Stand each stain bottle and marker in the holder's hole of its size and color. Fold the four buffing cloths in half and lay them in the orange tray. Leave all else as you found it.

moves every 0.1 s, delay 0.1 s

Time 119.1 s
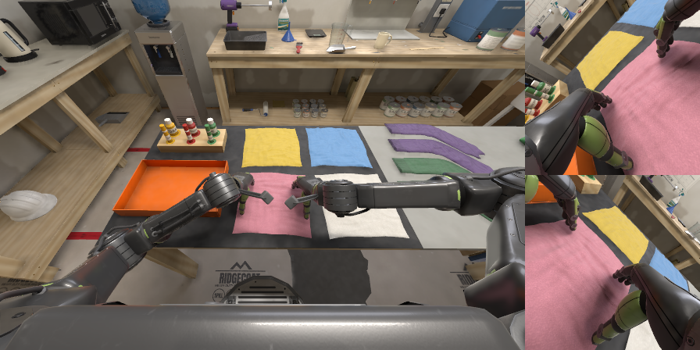C552 R533630327500600501480499598096t515488623i521605624m504606625r487607621l472604602e612563291 L485630330500600501480501402096t515512623i521394624m504394625r488393621l472397603e414609278 E500552

L499499499
R500500500500501500500
L499499500501499500500
hold
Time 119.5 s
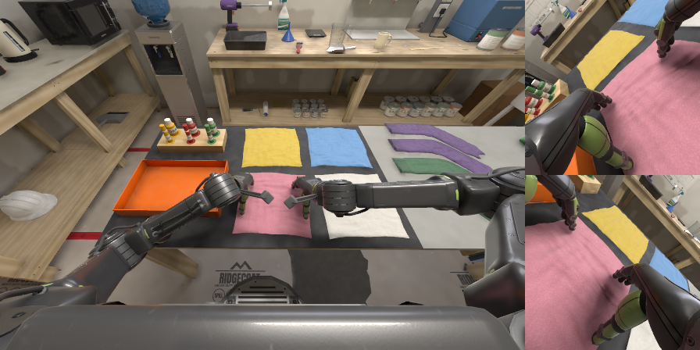C552 R532630328500600501480499598096t515488623i521605624m504606625r487607621l472604602e611563291 L485630330500600501480501402096t515512623i521394624m504394625r488393621l472397603e414609278 E500552

R499499499500501500500 L500500499500499500500
hold
R499499500 L500499500
R499499500 L499499500
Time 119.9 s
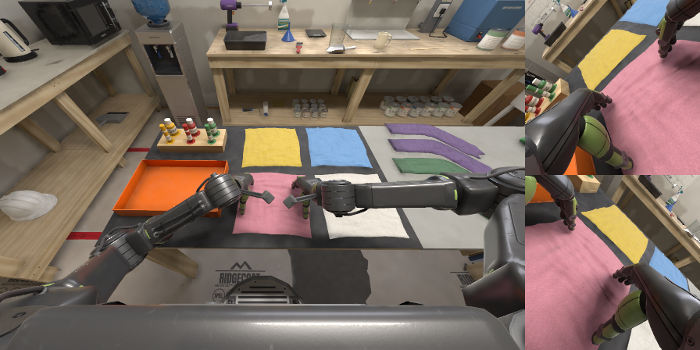C552 R532630328500600501481499598096t515488623i521605624m504606625r487607621l472604602e611564291 L485630330500600501482501402096t515512623i521394624m504394625r488393621l472397603e414610278 E500552

R499499500500501500500 L499499500500499500500
hold
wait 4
R499500499 L500500499
R499501499 L500501499
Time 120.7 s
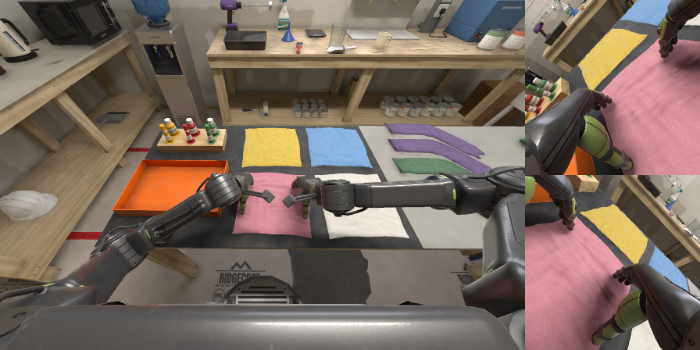C552 R532630328499600501482499598096t515488623i521605624m504606625r487607621l472604602e611564292 L485630330500600501483501402096t515512623i521394624m504394625r488393621l472397603e415610278 E500552

R499503499 L500503499
R500504499 L499503499
R500504499 L499504499
R500504499 L499504499
